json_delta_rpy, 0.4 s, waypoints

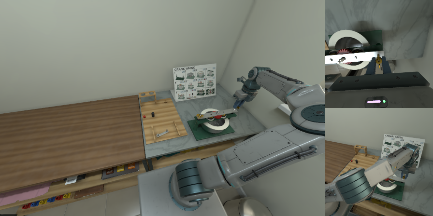R 366 -462 201, 0 0 -100, -3 -100 0, 17. Base. Head -14 46. Camera 2 130 695, 68 -17 -72, -25 -97 0

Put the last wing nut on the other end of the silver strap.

{"arm": {"position": {"x": 0.1, "y": 0.9, "z": -3.9}, "rotation": {"roll": -0.2, "pitch": -0.6, "yaw": 0.4}, "grip": 0.09}, "base": {"forward": 0.0, "left": -0.1, "turn_left": 0.0}}
